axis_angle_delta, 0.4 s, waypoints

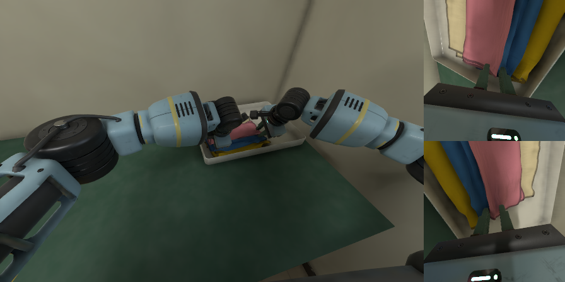R 654 -251 46, 45 9 -89, 88 14 46, 22. L 619 -58 44, 44 7 -89, -88 -16 -45, 22. Base. Head -5 45. Camera 216 -7 447, 70 -6 -71, -9 -100 0

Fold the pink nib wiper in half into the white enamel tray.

right position: -0.3 -0.1 0.7; gripper: 2.8
left position: -0.4 -0.1 0.8; rotation: 0.12 0.99 0.00 0.2; gripper: 2.8
base: 0.0 0.0 0.0
